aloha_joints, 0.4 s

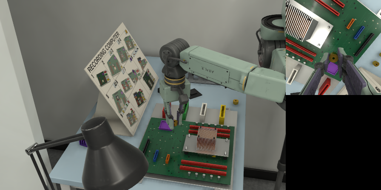R joints -100 99 81 127 78 91 -149, 533 221 109, 1 1 -100, 85 52 1, 19. Torso joints 615. Base. Camera 359 1136 809, 24 -81 -54, -97 -26 -5
[-1.752, 1.736, 1.413, 2.216, 1.356, 1.593, -2.600, 0.16, 0.615, 0.000, 0.000, 0.000]

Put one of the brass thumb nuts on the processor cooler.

[-1.876, 1.709, 1.453, 2.366, 1.390, 1.553, -2.777, 0.11, 0.615, 0.000, 0.000, 0.000]
